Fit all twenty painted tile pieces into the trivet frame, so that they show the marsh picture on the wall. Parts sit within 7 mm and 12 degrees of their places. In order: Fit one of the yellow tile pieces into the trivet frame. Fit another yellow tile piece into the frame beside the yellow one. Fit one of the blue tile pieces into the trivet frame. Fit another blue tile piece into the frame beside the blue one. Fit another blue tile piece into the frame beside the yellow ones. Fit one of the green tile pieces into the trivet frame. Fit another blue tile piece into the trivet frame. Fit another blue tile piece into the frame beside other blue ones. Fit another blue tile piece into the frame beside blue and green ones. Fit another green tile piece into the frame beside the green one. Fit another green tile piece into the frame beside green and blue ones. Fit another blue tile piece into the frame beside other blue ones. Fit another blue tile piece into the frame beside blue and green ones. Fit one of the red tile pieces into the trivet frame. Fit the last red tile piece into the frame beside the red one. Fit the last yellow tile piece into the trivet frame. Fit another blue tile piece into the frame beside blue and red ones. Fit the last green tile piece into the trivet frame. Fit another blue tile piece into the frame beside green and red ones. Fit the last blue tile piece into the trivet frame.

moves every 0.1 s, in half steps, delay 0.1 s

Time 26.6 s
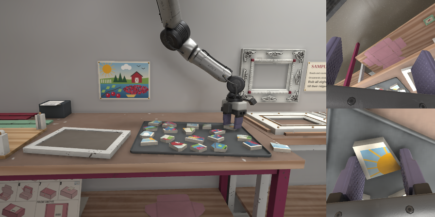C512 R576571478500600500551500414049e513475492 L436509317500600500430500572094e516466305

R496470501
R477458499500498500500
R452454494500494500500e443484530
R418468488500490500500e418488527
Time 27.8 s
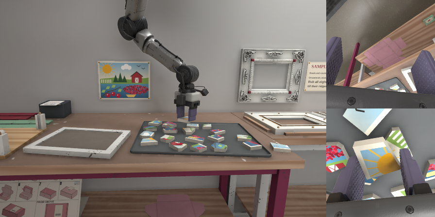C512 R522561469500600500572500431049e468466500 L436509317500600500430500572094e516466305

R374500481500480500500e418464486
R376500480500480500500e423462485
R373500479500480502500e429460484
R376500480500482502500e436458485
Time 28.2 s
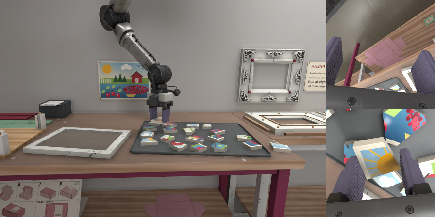C512 R494561464500600500582500443049e449458497 L436509317500600500430500572094e516466305

R376500480500482500500
R374500481500480500500
R374500481500480500500
R374500481500480500500
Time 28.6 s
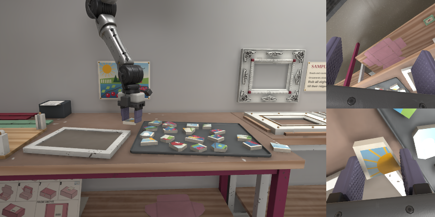C512 R466561460500600500589500455049e436449494 L436509317500600500430500572094e516466305

R376500480500480500500
R376500480500480500500
R374500481500480500500
R376500480500480500500e465482466
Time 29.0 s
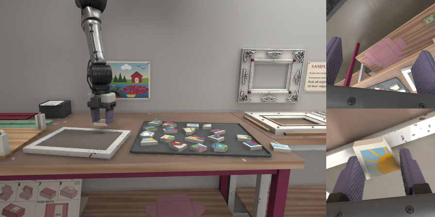C512 R439561455500600500595500469049e428442489 L436509317500600500430500572094e516466305

R382500481500482502500e466488462
R401502484500484502500
R420506488500484500500
R447512492500488500500
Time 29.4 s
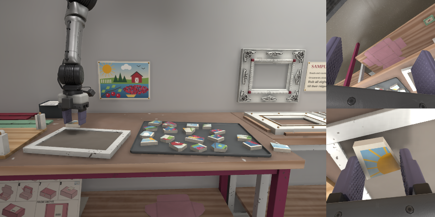C512 R415562451500600500598500482049e421439482 L436509317500600500430500572094e516466305

R473516495500494500500
R489512498
R498504500500498500500
hold
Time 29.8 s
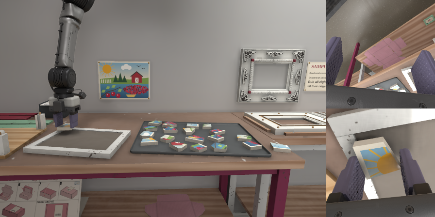C512 R409565450500600500599500486049e419442477 L436509317500600500430500572094e516466305

hold
R500500500
hold
R498502498
R498506498
R497510496
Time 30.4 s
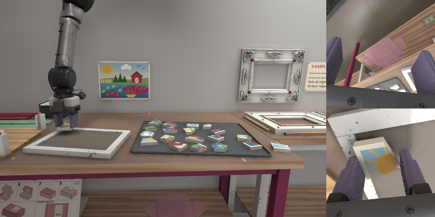C512 R409565450500600500599500487049e419442477 L436509317500600500430500572094e516466305

R498512498
R498512498
R500512500
R500510500
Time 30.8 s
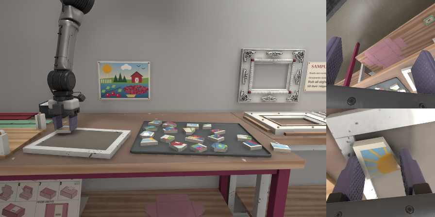C512 R409567450500600500599500487049e419444475 L436509317500600500430500572094e516466305

hold
hold
R501500506
R502500510
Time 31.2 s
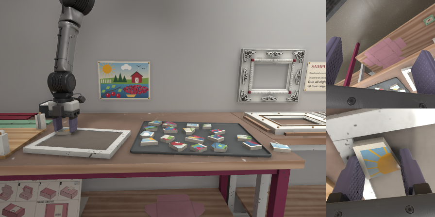C512 R409569450500600500599500487049e419445475 L436509317500600500430500572094e516466305

hold
R500500502
hold
hold
R500500500500500500505
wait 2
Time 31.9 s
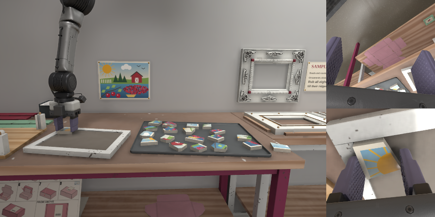C512 R409569451500600500599500487049e419445475 L436509317500600500430500572094e516466305

hold
hold
hold
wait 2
R504486501
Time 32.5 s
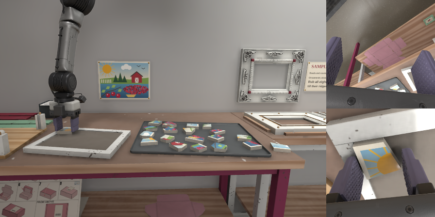C512 R409569451500600500599500487054e419445475 L436509317500600500430500572094e516466305

R511472502500500500509
R533470503502496500500
R560478506500488500500
R589490506500476500500
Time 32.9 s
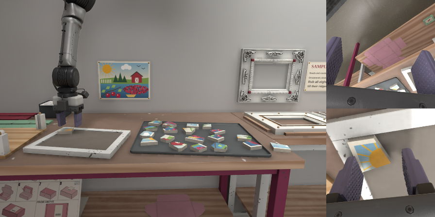C512 R414563452500600500599500489054e420441479 L436509317500600500430500572094e516466305

R604496511500464500500
R614500509500456500500
R617500511500450500500
R618500511500448498500
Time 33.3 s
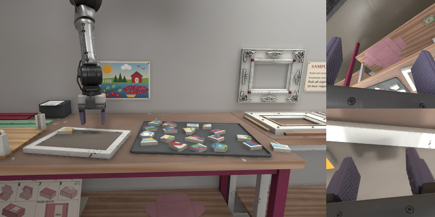C512 R437562454500600500598500518063e424441485 L436509317500600500430500572094e516466305

R618500511500446498500
R620502510500446500500e518534498
R620502510500448500500
R618500509500448500500
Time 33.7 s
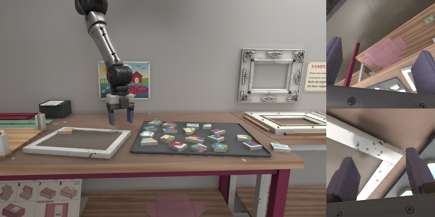C512 R463562457500600500583500555063e428447486 L436509317500600500430500572094e516466305

R618500511500448500500
R618500511500446500500
R618500511500446500500
R618500511500448500500
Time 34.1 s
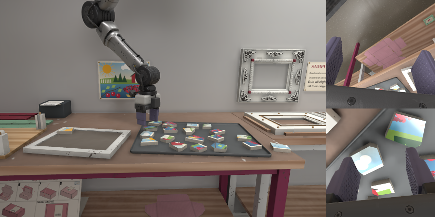C512 R489562459500600500554500584063e435458485 L436509317500600500430500572094e516466305

R617500511500450500500e548564474
R614500509500448500500
R606502509500448500500
R592508510502454500500
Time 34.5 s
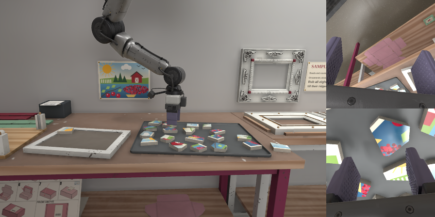C512 R515562461499600499518501598063e446472480 L436509317500600500430500572094e516466305

R571514506502460500500
R543520501500472500500
R519522502500484500500
R505516503502492500500
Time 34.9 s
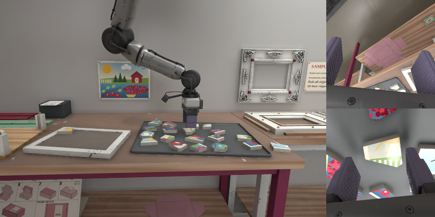C512 R528566463499600499492500600063e456481475 L436509317500600500430500572094e516466305

hold
R500500498500500498500
hold
hold
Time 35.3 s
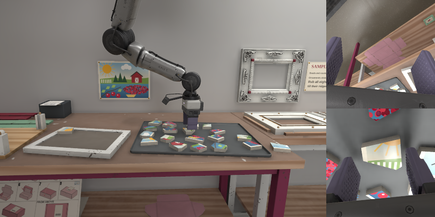C512 R528567463500600500489500599063e457482474 L436509317500600500430500572094e516466305

R500506500
R498510502
R498512502
R498514500
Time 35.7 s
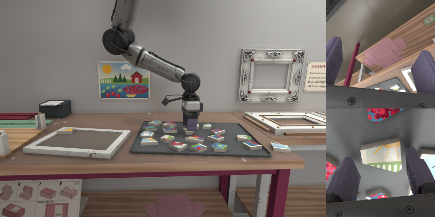C512 R528569463500600500489500599063e457482474 L436509317500600500430500572094e516466305

R500514500
R500510500
R500506500
hold
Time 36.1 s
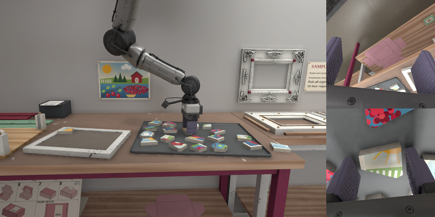C512 R528571463500600500489500599063e458483473 L436509317500600500430500572094e516466305

hold
R500500502500500500487
hold
R498500500
hold
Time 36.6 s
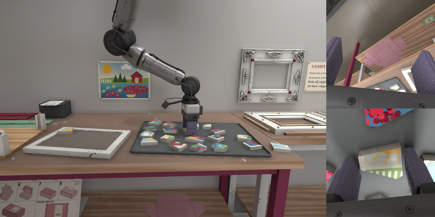C512 R528571463500600500489500599056e459483473 L436509317500600500430500572094e516466305

hold
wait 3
R500486500e493498497
R498472498
R481460496500504500500
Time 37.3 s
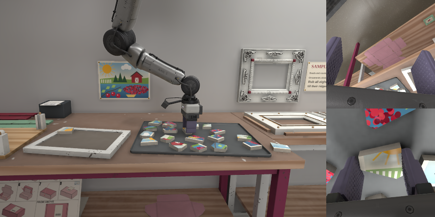C512 R528570463500600500489500599053e458483473 L436509317500600500430500572094e516466305

R458454494500512500500
R424466489500522500500
R398484482500532500500
R383496479500540500500e434440518
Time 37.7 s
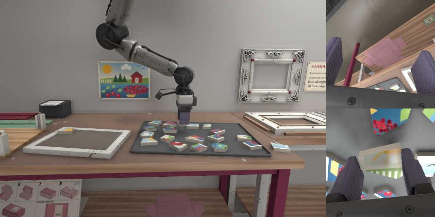C512 R519562462500600500498500600053e449476477 L436509317500600500430500572094e516466305

R380500480500546500500e438438515
R379500478500548500500
R379500478500546502500
R380500480500546502500
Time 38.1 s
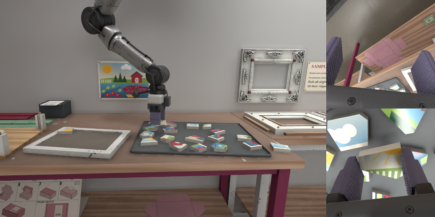C512 R493561457500600500531500595053e435462480 L436509317500600500430500572094e516466305

R378500480498548500500
R377500478498548500500
R377500478500546500500
R379500478500546500500
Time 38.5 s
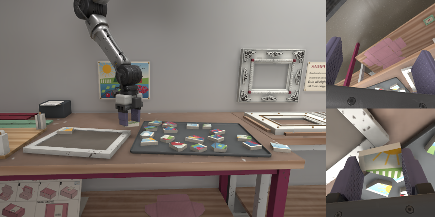C512 R466561452500600500563500578053e428450483 L436509317500600500430500572094e516466305

R378500480500548500500e471466488
R378500480500548500500
R379498478500546500500
R383498479500546500500
